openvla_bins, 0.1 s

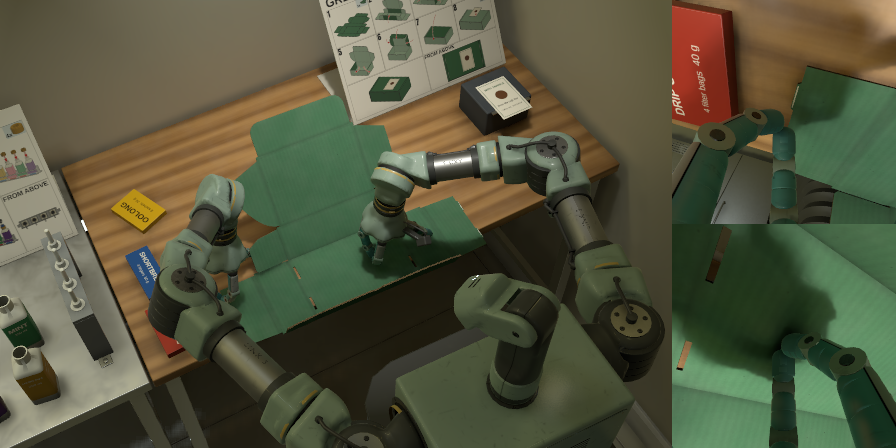R 83 62 1754, -12 64 76, -90 25 -35, 72, tips 0 -118 122, 6 3 147, -7 4 147. L -222 138 1684, -6 77 63, 37 -57 73, 72, tips 0 115 124, 8 -4 147, -8 -4 146. Base. Camera 2262, -4 -60 -80

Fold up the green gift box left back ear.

128 128 128 128 128 128 134 128 128 128 128 128 128 128 128 128 137 129 121 125 124 125 132 128 128 128 128 128 128 128 128 128 128 128 128
